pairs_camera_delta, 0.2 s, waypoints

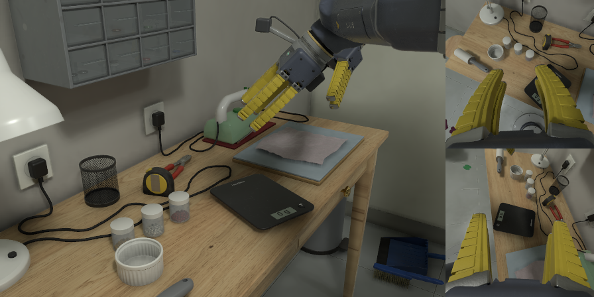R 194 -128 979, -65 75 -15, -63 -42 65, 110. L 49 -67 790, -66 63 41, 12 -45 89, 59. Camera 537, -1 -92 -40

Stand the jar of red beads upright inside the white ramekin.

R: rotation rx=-0.1 ry=-0.1 rz=+0.0 | L: position x=-30 y=+26 z=+44 rotation rx=-1.0 ry=-2.6 rz=-2.8 grip=-1
